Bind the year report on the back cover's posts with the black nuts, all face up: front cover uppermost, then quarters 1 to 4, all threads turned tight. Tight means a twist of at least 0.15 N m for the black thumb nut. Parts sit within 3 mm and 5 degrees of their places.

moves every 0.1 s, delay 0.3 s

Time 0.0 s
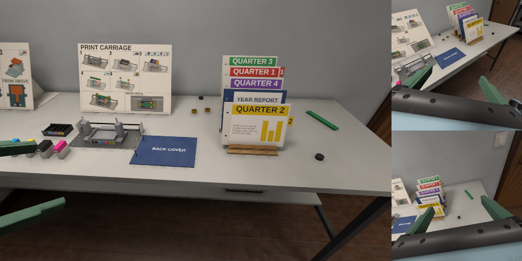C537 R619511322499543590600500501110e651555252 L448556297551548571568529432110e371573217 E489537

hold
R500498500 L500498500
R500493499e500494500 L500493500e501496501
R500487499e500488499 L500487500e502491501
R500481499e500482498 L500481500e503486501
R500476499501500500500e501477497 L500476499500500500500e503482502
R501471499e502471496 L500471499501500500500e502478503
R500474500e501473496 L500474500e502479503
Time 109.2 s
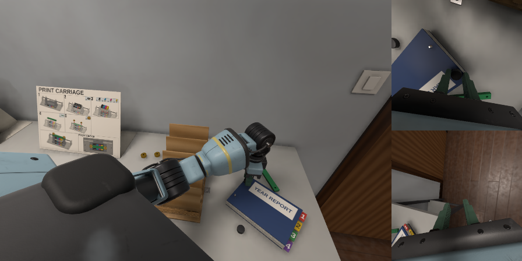C539 R626633252537587534518529406030e612599158 L555645358500600500511500599025e486599323 E540538

L501500500500534499500e490485519
L501499500500550499500
L501499500500554499500
L501499500501555498500
L501499500500555498500
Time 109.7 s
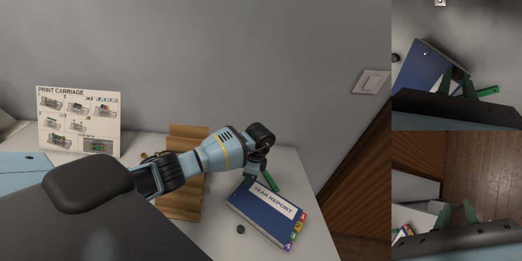C539 R626632252537587534518529406030e612599158 L555645358500600500534500594024e484596326 E540538

L501499500500554498500
L501499500501554499500
L501499500501554498500
L501499500500554498500
L501499500500554499500
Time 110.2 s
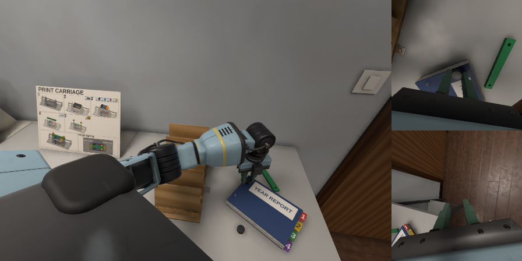C539 R626632252537587534518529406030e612599158 L554645358500600500599500510024e482591331 E540538

L501499500500554499500
L501499500500554499500
L500499500500555499500
L500499500500555499500
L500499500500554499500
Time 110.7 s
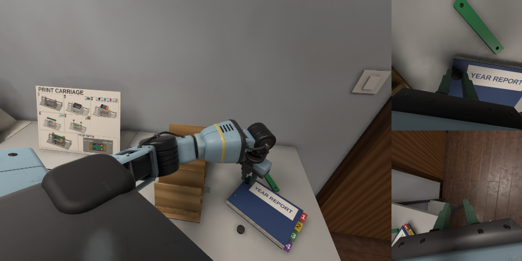C539 R626632252537587534518529406030e612599158 L554645358500600501561501421024e481586334 E540538

L501499500499554499500
L501499500499554499500
L500499500500554499500
L500499499500554499500
L500499499500555499500
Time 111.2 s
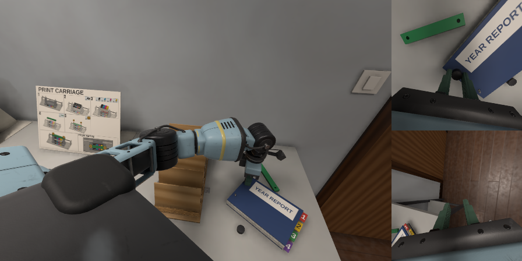C539 R626632252537587534518529406030e612599158 L555645358500600501464501407024e481582336 E540538

L500499500500555499500
L501499500500554499500
L501499500501555499500
L501499500500555498500
L500499500500555498500
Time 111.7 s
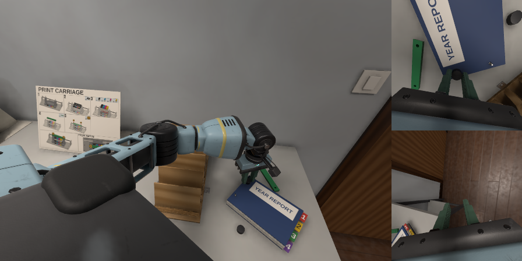C539 R626632252537587534518529406030e612599158 L554645358500600500402500482024e481579338 E540538

L500499500500554499500
L500499500500554499500
L500499500500543499513
L500499500500521499500
L500499500500505500500
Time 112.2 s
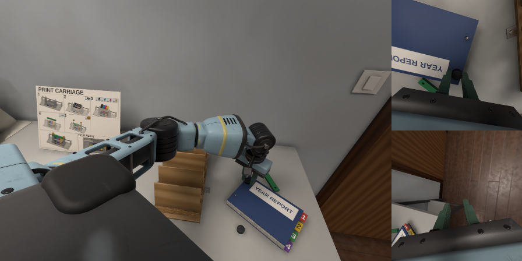C539 R626632252537587534518529406030e612599158 L554645358500600500433500574024e481576339 E540538

hold
L500501500500488500500
L500501500500466500500e499507498
L500500500500450501500
L499500500499445501500
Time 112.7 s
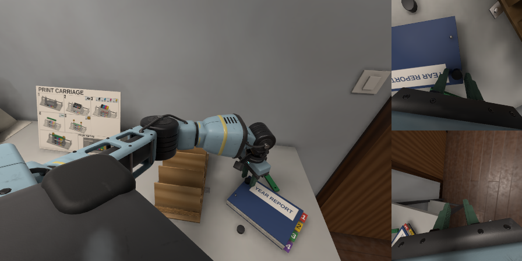C539 R626632252537587534518529406030e612599158 L555645358500600500457500590037e481575339 E540538

L500500500499445500500
L500501500500445501500
L500500500500445501500
L500499500500446501500
L499500500500446501500
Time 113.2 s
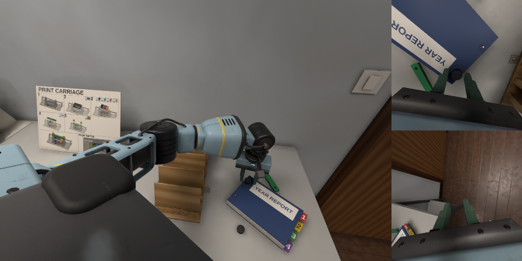C539 R626632252537587534518529406030e612599158 L555645358501600500402501518037e481578338 E540538

L500500500500445500500
L500500499500445500500
L500500500500445501500
L500500500499445501500e501509495
L500500500500445501500
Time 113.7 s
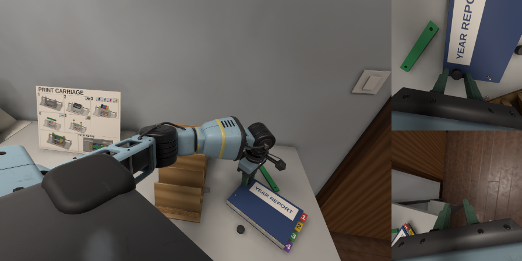C539 R626632252537587534518529406030e612599158 L554645358500600500426500432037e481580337 E540538

L499500500500446501500
L500500500500446501500
L500500500500445501500
L500501500500445501500
L500500500500445501500
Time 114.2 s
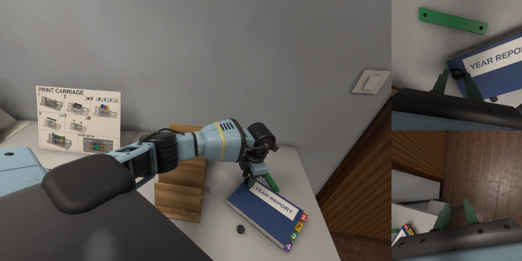C539 R626632252537587534518529406030e612599158 L555645358500600500520500402037e481584335 E540538

L500500500500445501500
L499501500500445501500
L499501500500446501500e501511493
L500499500500445501500
L500500499500445501500
